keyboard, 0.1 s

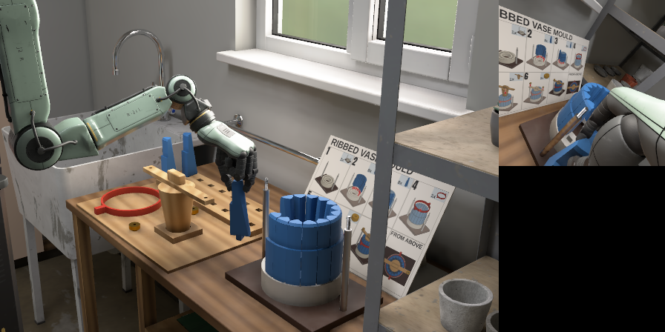R -22 591 1440, 8 100 -1, 91 -8 -40, 10, tips 19 34 148, 21 74 150, 9 54 76, -13 52 68. Camera 814, 0 35 94, 100 0 0

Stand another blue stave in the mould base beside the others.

> d15 s15 e2 x10
